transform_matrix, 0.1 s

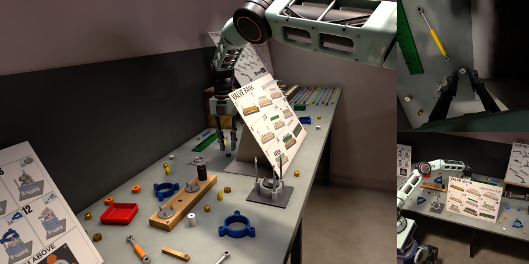R 577 -352 48, 0 0 -100, -99 -15 0, 29. Base. Camera 181 474 411, 50 -80 -31, -86 -49 -12
matrix: 0.148 -0.989 0.003 0.577 -0.989 -0.148 -0.002 -0.352 0.002 -0.003 -1.000 0.048; gripper: 0.029
base: 0.000 0.000 0.000

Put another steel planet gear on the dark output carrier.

matrix: 0.060 -0.998 0.002 0.578 -0.998 -0.060 -0.002 -0.352 0.002 -0.002 -1.000 0.039
